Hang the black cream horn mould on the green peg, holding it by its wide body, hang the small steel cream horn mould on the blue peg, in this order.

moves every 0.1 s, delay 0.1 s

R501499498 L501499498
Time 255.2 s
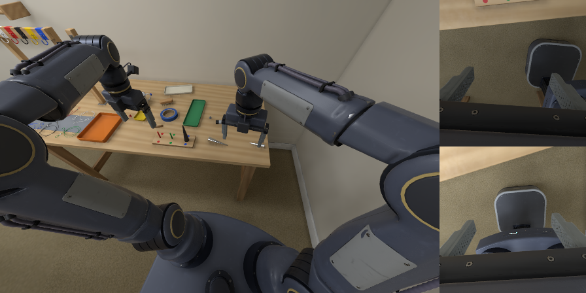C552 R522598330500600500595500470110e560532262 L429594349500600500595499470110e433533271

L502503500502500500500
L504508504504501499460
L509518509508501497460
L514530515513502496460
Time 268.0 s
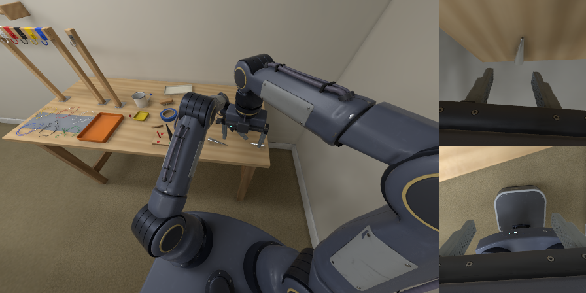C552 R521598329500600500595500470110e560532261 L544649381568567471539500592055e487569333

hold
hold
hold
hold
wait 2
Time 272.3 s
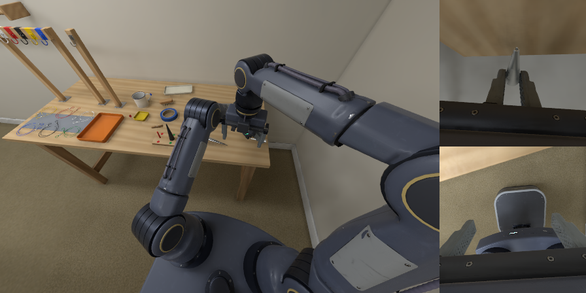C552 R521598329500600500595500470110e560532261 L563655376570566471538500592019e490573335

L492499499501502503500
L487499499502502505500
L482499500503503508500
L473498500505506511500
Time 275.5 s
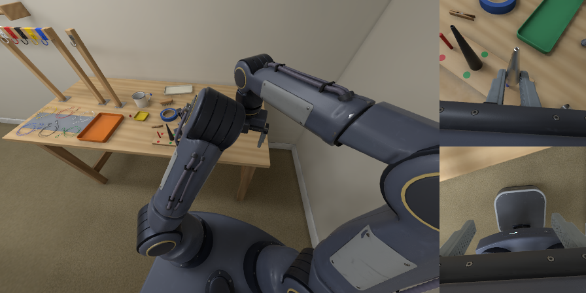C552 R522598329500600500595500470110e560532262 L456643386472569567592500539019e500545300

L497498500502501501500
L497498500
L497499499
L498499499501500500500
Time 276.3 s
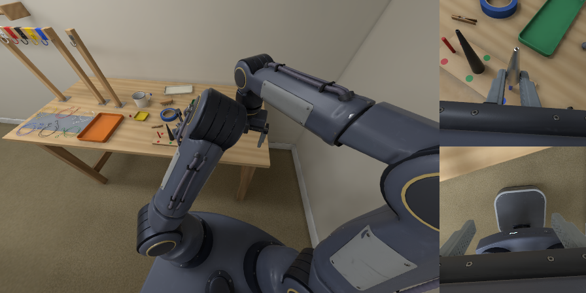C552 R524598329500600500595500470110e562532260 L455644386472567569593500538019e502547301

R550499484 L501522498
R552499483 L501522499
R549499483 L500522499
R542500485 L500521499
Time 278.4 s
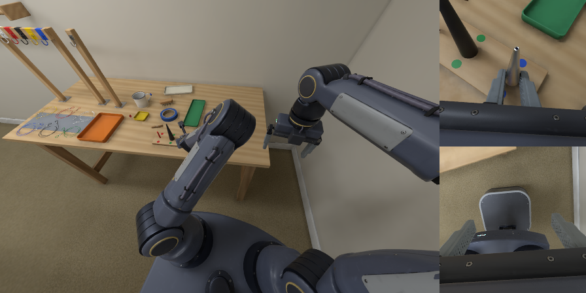C552 R555598319500600500595500470110e577531244 L455660386472567569593500538029e509561312

hold
hold
hold
L500498499
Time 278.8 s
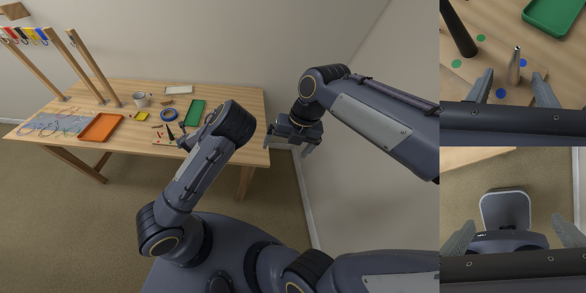C552 R555598319500600500595500470110e577531244 L455660385472567569593500538055e509561312

L502492494
L504485488
R499499498 L507478482
L509473477
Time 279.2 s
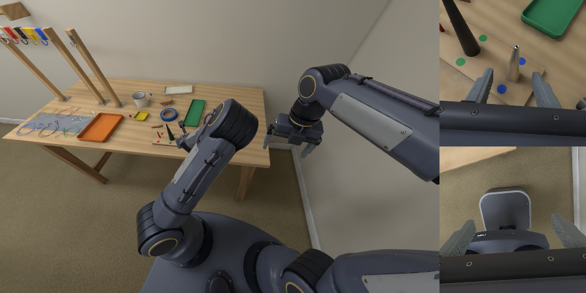C552 R555598318500600500595500470110e577531244 L457653380472567569593500538055e509555305

L510470474
L510471475
L508476480
L506482484
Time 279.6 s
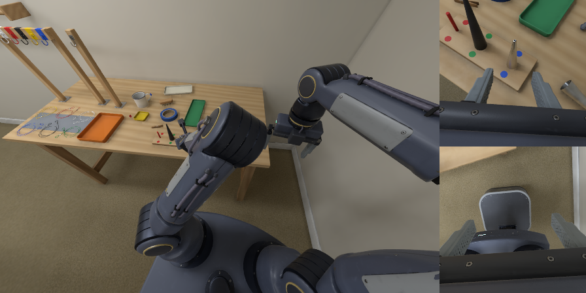C552 R555598319500600500595500470110e577531244 L461642371472567569593500538055e507545288

L503488489
L501493494
hold
hold
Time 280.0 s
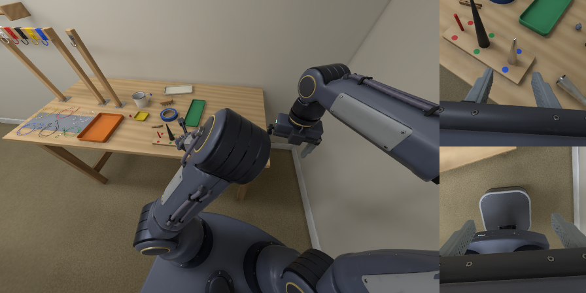C552 R555598319500600500595500470110e577531244 L462639369472567569593500538055e506543282

hold
hold
hold
hold
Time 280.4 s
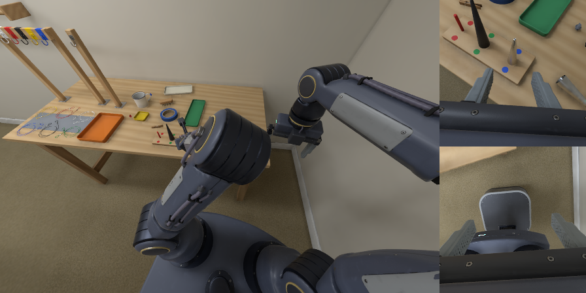C552 R555598319500600500595500470110e577531244 L462639369472567569593500538055e506543282

hold
hold
hold
hold
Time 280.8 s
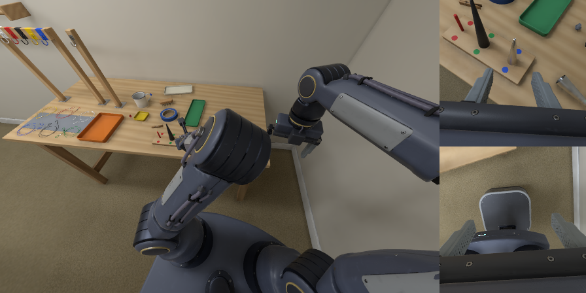C552 R555598319500600500595500470110e577531244 L462639369472567569593500538055e506543282

done
